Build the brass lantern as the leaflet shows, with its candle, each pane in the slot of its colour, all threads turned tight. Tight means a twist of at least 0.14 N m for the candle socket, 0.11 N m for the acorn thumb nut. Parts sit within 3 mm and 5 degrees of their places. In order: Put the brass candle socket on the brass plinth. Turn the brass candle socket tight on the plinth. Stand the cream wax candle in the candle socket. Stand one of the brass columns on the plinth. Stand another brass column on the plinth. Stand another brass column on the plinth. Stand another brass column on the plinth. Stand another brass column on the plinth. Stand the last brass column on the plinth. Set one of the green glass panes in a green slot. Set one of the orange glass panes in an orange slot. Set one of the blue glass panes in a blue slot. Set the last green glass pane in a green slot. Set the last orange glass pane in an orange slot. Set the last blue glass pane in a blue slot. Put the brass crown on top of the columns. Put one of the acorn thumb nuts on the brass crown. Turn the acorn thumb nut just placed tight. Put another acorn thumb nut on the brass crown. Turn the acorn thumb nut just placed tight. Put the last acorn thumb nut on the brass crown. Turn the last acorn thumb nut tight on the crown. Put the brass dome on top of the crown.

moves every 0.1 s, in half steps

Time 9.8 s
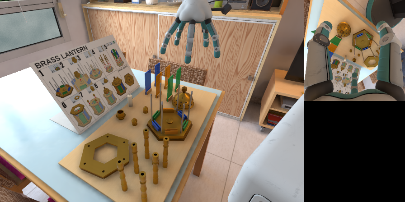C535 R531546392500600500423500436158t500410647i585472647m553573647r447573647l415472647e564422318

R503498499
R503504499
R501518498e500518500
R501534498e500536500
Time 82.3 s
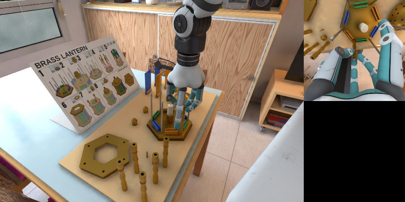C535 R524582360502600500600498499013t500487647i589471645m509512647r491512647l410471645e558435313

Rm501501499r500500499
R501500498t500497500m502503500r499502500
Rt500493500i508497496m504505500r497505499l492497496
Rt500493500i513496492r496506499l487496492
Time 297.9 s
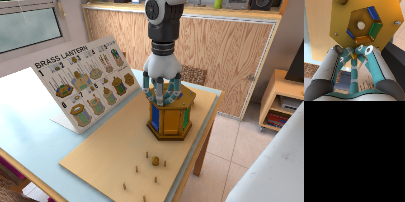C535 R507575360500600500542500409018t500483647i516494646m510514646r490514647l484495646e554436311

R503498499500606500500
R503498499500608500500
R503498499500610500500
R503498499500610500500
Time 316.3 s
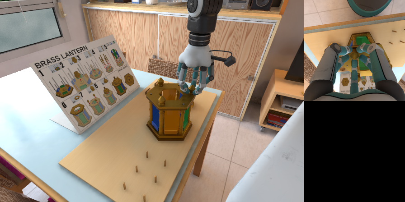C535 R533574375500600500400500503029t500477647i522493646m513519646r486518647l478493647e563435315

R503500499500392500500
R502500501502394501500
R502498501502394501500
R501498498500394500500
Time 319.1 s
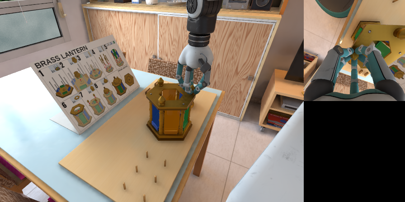C535 R534574375501600500449501586017t500484647i516494646m510514646r490514647l484495647e563435315

R502498501502608501500
R502498501501606503500
R502498501499606502500
R502498501500608500500
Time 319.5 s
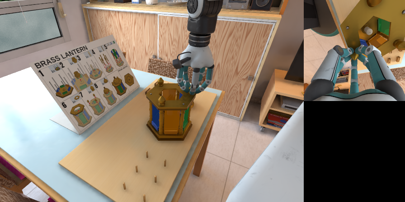C535 R533574375500600500515500599018t500484647i516494646m510514646r490514647l484495647e563435315

R502498501500608500500
R502498501502608501500
R502498501502608501500
R502498501500606500500
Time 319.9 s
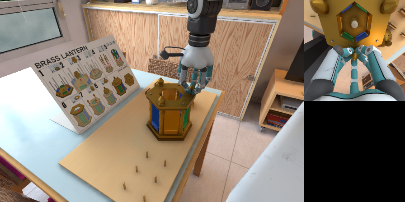C535 R533574375500600500587500549018t500484647i516494646m510514646r490514647l484495647e563435315

R502498501500606500500
R502498501500608500500t500509495i491504495m492491494r507489493l512503494
R502498501500608500500t500503498i497501498m497497498r503496498l504501498
R502498501500606500500t500499500i501500500m501500500r500501500l499500500
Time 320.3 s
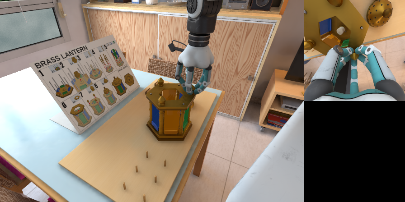C535 R533574375500600499598500482018t500483647i516494646m510515647r489514647l484494647e563435315

R503498499502606501500m501500500
R503498499502602501500t500499500i501500500m501500500r500500499
R503498499500536500500m500501500r499500500l500499500
R503498499500452500500t500497499i503499499m501503499r498502499l498499499
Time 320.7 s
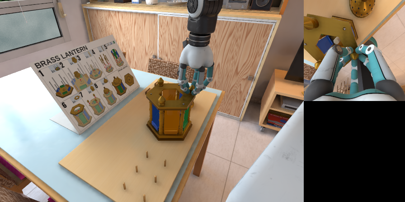C535 R533574375500600500576500435022t500481647i518494646m512516647r488516647l482494648e563435315

R503498499500404500500t500495499i505499500m502504499r497504499l495498499
R503500499500394500500t500496500m502503500r498503499
R501500498500392500500i502499501m501501500l497499500
R501498498500392500500
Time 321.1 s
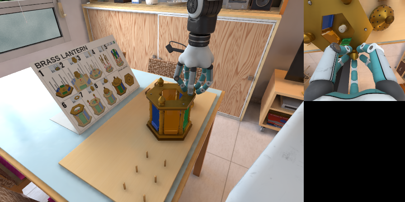C535 R533574375500600500600500508030t500477647i522493646m513519646r486519646l478492646e563435315

R503498499500394500500
R503498499500394500500
R503498499500392500500
R501498498500392500500r501500500
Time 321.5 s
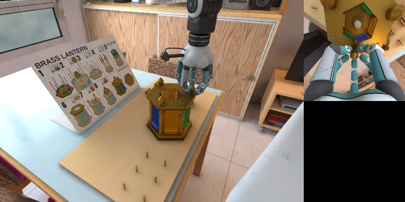C535 R533574375500600500564500577030t500477647i522492647m513519646r486519646l478492646e563435315

R501500498500394500500
R502500501500394500500
R503498499500392500500
R503498499500392500500
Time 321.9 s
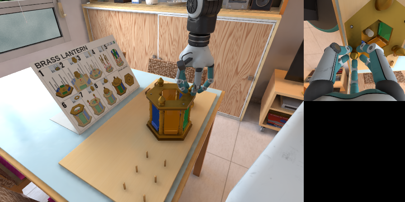C535 R533574375500600500500500600030t500477647i522492647m513519646r487519646l478492646e563435315

R503498499500394500500
R503498499500394500500
R501498498500394500500
R501500498500392500500
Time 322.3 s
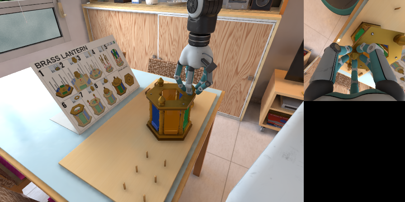C535 R533574375500600500422500563030t500477647i522492647m513519646r487519646l478492646e563435315

R502500501500392500500
R502498501500394500500
R503498499500394500500
R501498498500392500500
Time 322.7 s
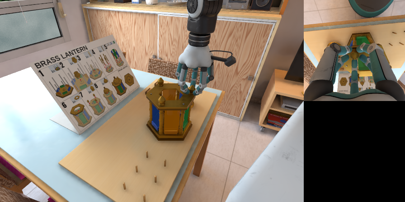C535 R533574375500600500401500489030t500477647i522492647m513518646r487519646l478492646e563435315

R501498498500392500500
R503498499500394500500
R503500499500394500500
R503500499500394500500
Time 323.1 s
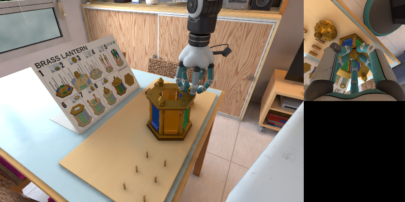C535 R533574375500600500439500421030t500477647i522492647m513519646r487519646l478492646e563435315

R501498498500392500500
R503498499500392500500t500504500i497501500m498498500r501498500l503501500
R503498499502394501500t500505500i496502500m498497500r502496500l504502500
R503498499502414501500t500505500i495502500m498497500l505502500
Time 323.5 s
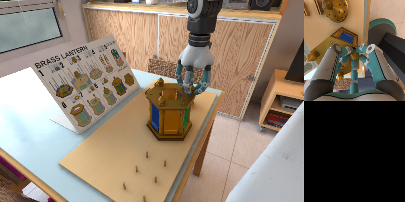C535 R533574375500600500512500401024t500481647i519494647m512517646r488517646l480494647e563435315

R501498498500454500500t500505500i495502500m497496500r502496500l505502500
Rt500505500i495502500r503496500l505502500
Rt500500499i499500500m500500501r503496500l503501500
Rt500504497i494502497m497495497r503496497l505502497
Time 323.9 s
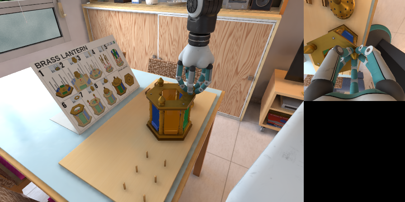C535 R533574375500600500524500403021t500482647i517494648m511516647r489515648l483494648e563435315

R503500499500520500500t500509495i488503493m493490493r506492493l511503493
R503500499500562500500i488504493
R503498499500594500500m494492495r506492495
R503498499500606500500t500509496i488504493m493491494r507491494l511503494
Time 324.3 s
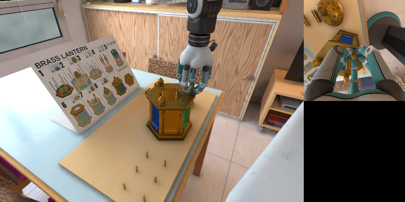C535 R533574375500600500475500403018t500483646i516495646m510514646r489514646l484495646e563435315

R501498498500608500500t500510495i486505492m492489493r508489493l514504492
R501498498500608500500m491488492
R501498498500606500500t500511494i485505491r508488492
R501498498502606501500
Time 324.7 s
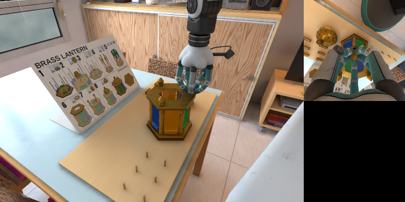C535 R534574375500600500413500450018t500484646i516495646m510514646r490514646l484495646e563435315

R500498500502608501500
R500498500499608502500
R500498500499606502500
R500498500500606500500
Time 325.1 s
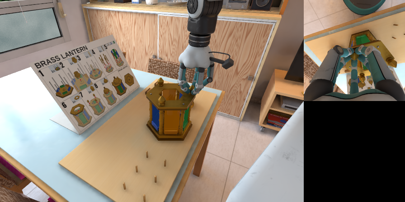C535 R534574375500600500402500518018t500484646i516495646m510514646r490514646l484495646e563435315

R500498500500608500500
R500498500500608500500
R502498501500608500500
R502498501502606501500
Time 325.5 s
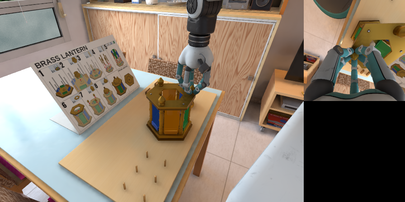C535 R533574375500600500452500588018t500484646i516495646m510514646r489514646l484495646e563435315

R502498501502606501500
R502498501500608500500
R502498501500608500500
R502498501502606501500
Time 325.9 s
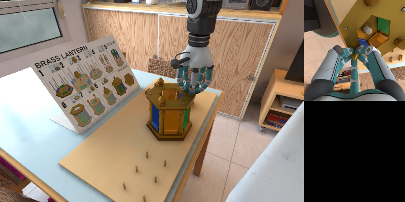C535 R533574375500600500529500596018t500484646i516495646m510514646r489514646l484495646e563435315

R502498501502606501500
R502498501500608500500
R502498501500608500500
R502498501500608500500
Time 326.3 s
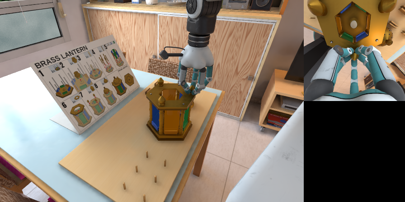C535 R533575375500600500589500546018t500484646i516495646m510514646r489514646l484495646e563435315

R503498499502606501500
R503498499502606501500t500507497i490503495m495492495r506493496l510503495
R503498499500608500500t500502499i498501499m499498499r501498499l502501499
R503498499500608500500t500499500i501500500m500501500r499500500l499500500
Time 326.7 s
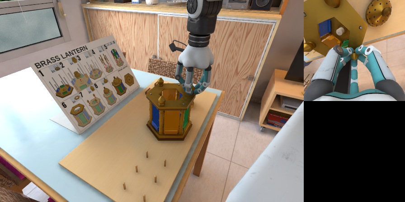C535 R533574375500600500595500469020t500483647i517495647m511515646r489515646l483495647e563435315

R503498499500606500500r499500500
R503498499500592500500t500499500m500501500r500500499
R503498499500520500500i501500499r499501499l499499499
R503498499500440500500t500496499i503499499m502503499r498503499l497498499
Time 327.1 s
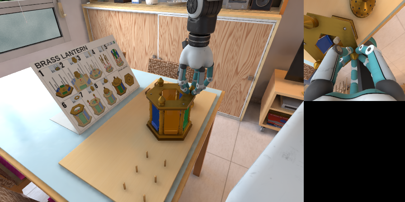C535 R533574375500600500578500437023t500481647i518494646m511516647r488516646l481494646e563435315

R503498499500400500500i504499500r498503500l496498500
R501500498500392500500i503499500m502502500r499502500l497499500
R501500498500392500500r500501501
R501498498500394500500t500499501r500500501
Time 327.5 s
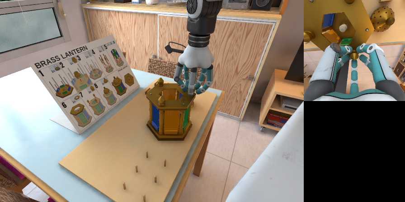C535 R533575375500600500600500502029t500478646i521493646m513518646r486518646l478493646e563435315

R503498499500394500500i501499501
R503498499500392500500
R503498499500392500500
R503498499500394500500
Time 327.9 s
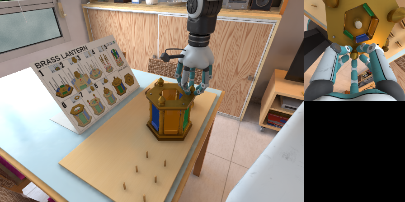C535 R533574375500600500569500573029t500477647i522493647m513519646r486518647l478493646e563435315

R503500499500394500500
R503500499500392500500
R501498498500392500500
R500498500500394500500
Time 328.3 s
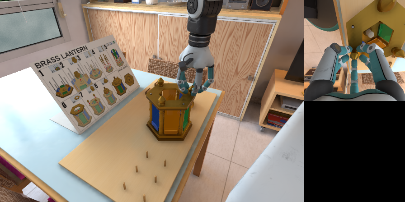C535 R533574375500600500496500600029t500477647i522492647m513519646r486518647l478493646e563435315

R502498501500394500500
R503498499500392500500
R503498499500392500500
R501500498500394500500
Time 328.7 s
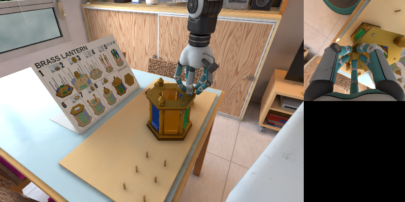C535 R533574375500600500426500567029t500477647i522492647m513519646r486518647l478493646e563435315

R501500498500394500500
R501498498500392500500
R503498499500392500500
R503498499501394498500
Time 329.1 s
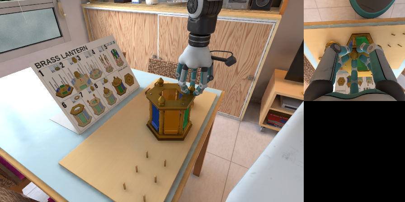C535 R533574375500600500401500484029t500477647i522492647m513519646r486518647l478493646e563435315

R503498499501394498500
R501498498500394500500
R502498501500392500500
R502500501500392500500
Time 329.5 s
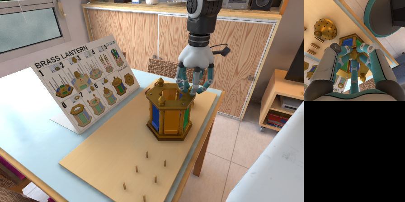C535 R533574375500600500442500418029t500477647i522492647m513519646r486518647l478493646e563435315

R503500499500394500500t500501500i499501500
R503498499500394500500t500505500i495502500m498497501r503497500l503501501
R503498499500394500500t500506500i495502500r503496500
R501498498500420500500t500506500i494502500m497496500r503496500l504502500
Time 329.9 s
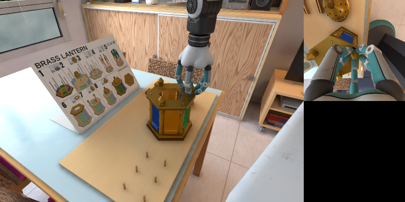C535 R533574375500600500515500401022t500482647i518494647m512517647r488516647l480493647e563435315

R501498498500462500500t500506500i494502500m497495500r503496500l506502500
Rt500501499i498500499m497495499r501499499
Rm500499499l505502500
Rt500507497i492502496m496494496r504494497l505502497
Rt500512495i486505493m493490493r508490494l510503493
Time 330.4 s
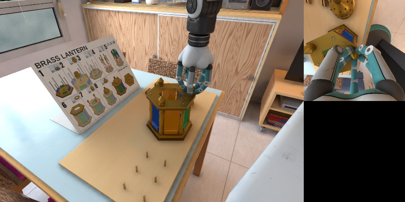C535 R533574375500600500524500403020t500483647i517494647m511515647r489515647l484495648e563435315

R503500499499510502500i486505493m492489493r508490494l511503493
R503498499499548502500
R501498498500588500500
R501498498500604500500i486504493m492489493r508489493
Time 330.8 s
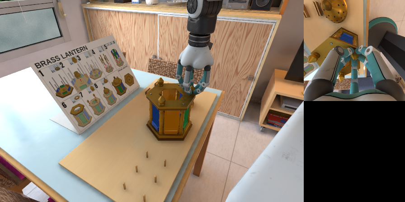C535 R533574375500600500490500400018t500484647i516495647m510515647r490514647l484495647e563435315

R501498498500606500500t500512494i484505491m491487492r509487492l513504492
R501498498500608500500t500513493i483505490m490486491r510486491l515504491
R501498498500608500500
R501498498500608500500
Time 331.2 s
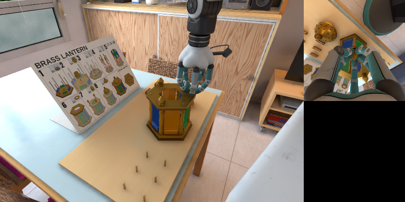C535 R533575375500600500422500437017t500484647i516495647m510514647r490514647l484495646e563435315

R501498498500608500500
R501498498500606500500
R501498498502606501500
R500498500502608501500
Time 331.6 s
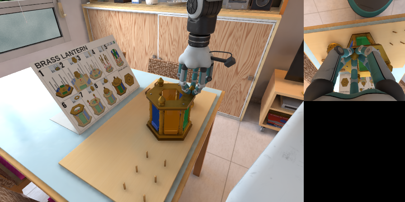C535 R534575375500600500401500512017t500484647i516495647m510514647r490514647l484495646e563435315

R500498500499608502500
R500498500499606502500
R500498500500606500500
R500498500500608500500
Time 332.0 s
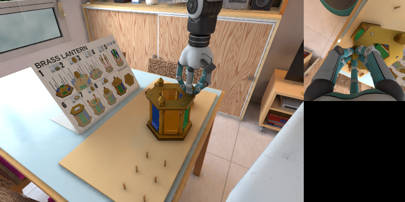C535 R534575375500600500431500572017t500484647i516495647m510514647r490514647l484495646e563435315

R500498500502608501500
R500498500502608501500
R502498501500606500500
R502498501500606500500
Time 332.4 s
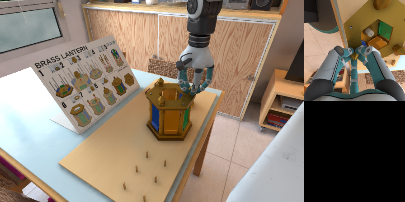C535 R533575375500600500504500600017t500484647i516495647m510514647r489514647l484495646e563435315

R502498501500608500500
R502498501502608501500
R502498501502608501500
R502498501500606500500
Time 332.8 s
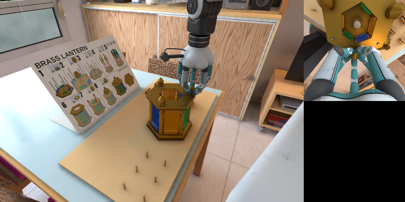C535 R533575375500600500574500567017t500484647i516495647m510514647r489514647l484495646e563435315

R502498501500606500500
R503498499500608500500t500511495i487505493m493489493r508490493l513503493
R503498499500608500500t500504498i495502498m497496498r503496498l505501498
R503498499500606500500t500499500i500499500m500501500r499500500l499500500
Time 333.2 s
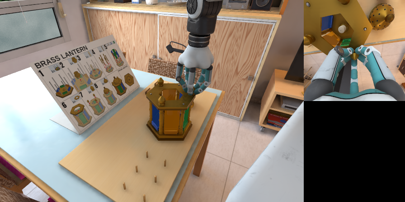C535 R533575375500600500599500484018t500484647i516495647m510515647r489514647l484495647e563435315

R503498499500606500500
R503500499500604500500i501500499m500500499r500500499
R503500499500544500500t500499499i501500499m500500499r500501499l500500499
R501498498500460500500t500498499i503500499m502502499r499502499l498499499
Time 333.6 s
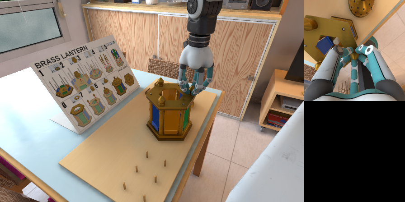C535 R533575375500600500572500430022t500482648i518494647m511516647r488515647l482495647e563435315

R501498498500408500500t500493499i505499500m504505500r497505500l494498499
R503498499500394500500t500495500m503504500r497504500
R503500499500392500500t500497500i502499500m502502500r499502500l497499500
R503498499500392500500m500499500l500500501
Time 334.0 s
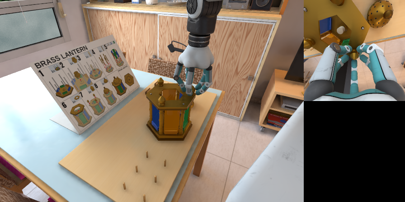C535 R533575375500600500599500485031t500476647i522493647m514520646r486519646l477493646e563435315

R503498499500394500500t500501500
R503498499500394500500
R503500499500392500500
R501500498499392502500
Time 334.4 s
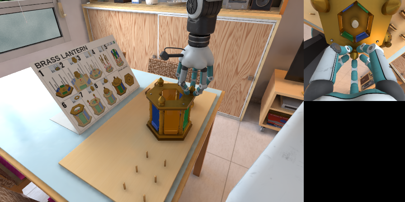C535 R533575375500600500573500568030t500477647i522493647m514518646r486519646l478493647e563435315

R501498498499394502500
R503498499500394500500
R503498499500392500500
R502498501500392500500
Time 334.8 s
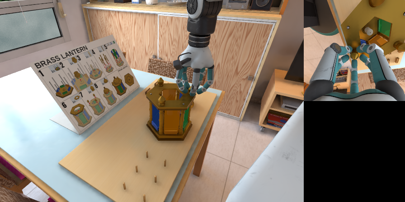C535 R533575375500600500502500600030t500477647i522493647m514518646r486519646l478493647e563435315

R502498501500394500500
R503500499500394500500
R501500498500394500500
R501498498500392500500
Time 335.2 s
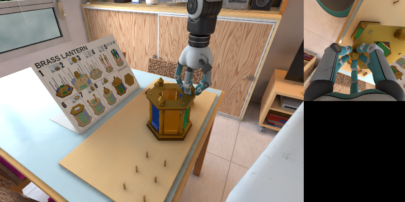C535 R533575375500600500431500572030t500477647i522493647m514518646r486519646l478493647e563435315

R503498499500392500500
R503498499500394500500
R503498499500394500500
R501498498500392500500
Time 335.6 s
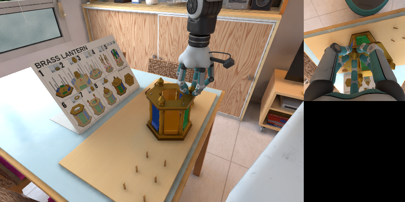C535 R533575375500600500401500511030t500477647i522493647m514518646r486519646l478493647e563435315

R501498498500392500500
R503500499500394500500
R503500499500394500500
R503498499500392500500
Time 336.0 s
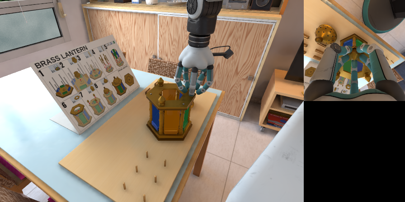C535 R534575375500600500430500429030t500477647i522493647m514518646r486519646l478493647e563435315

R501498498500392500500
R501498498500394500500t500504500i497501500m498498500r501498500l504501500
R502498501500394500500t500505500i495501500m497497500r502496500l505501500
R502498501499410502500t500505500m497496500r502496500l505502500
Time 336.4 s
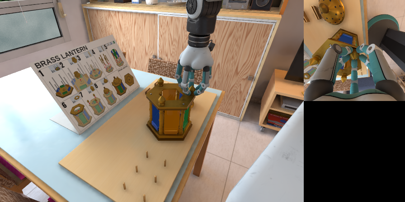C535 R533575375501600500501500400025t500480647i520494647m512517647r487518646l480494647e563435315

R503500499499450502500t500505500i495502500m497496500r503496500l506502500
Rt500502500i495502500m497496500r503496500l506502500
Rt500500499i500500499m500500499r502498500l501500499
Rt500505497i494502496m497494496r503496497l507502495
